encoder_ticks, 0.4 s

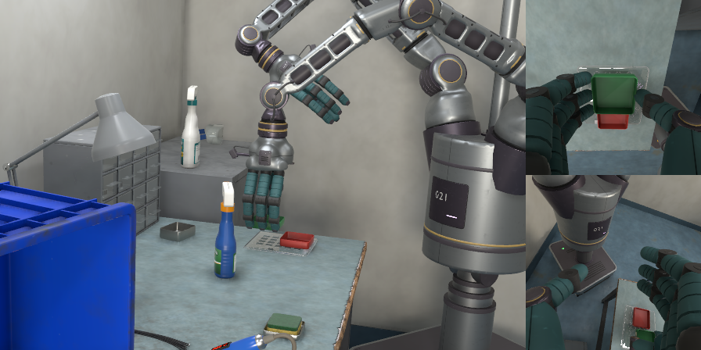R joints 25 31 12 96 8 92 -69, 480 -217 370, -55 60 -58, 58 78 26, 100, tips 0 -65 232, 37 62 234, 0 62 234, -37 63 235. L joints -25 67 -4 73 -20 49 81, 749 -140 78, 0 0 -100, -73 -69 0, 80, tips 0 56 232, 37 -52 235, 0 -52 235, -37 -52 235. Torso joints 106. Camera 1765 1417 578, -53 -83 -20, -85 53 5
2329,2404,2182,3139,2136,3099,1260,100,0,-65,232,37,62,234,0,62,234,-37,63,235,1764,2815,2001,2883,1822,2601,2969,80,0,56,232,37,-52,235,0,-52,235,-37,-52,235,106

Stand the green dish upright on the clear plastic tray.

2329,2404,2182,3139,2136,3099,1260,101,0,-66,232,37,63,234,0,63,234,-37,63,235,1766,2821,2000,2878,1822,2600,2967,65,0,40,229,37,-43,233,0,-43,233,-37,-43,233,106
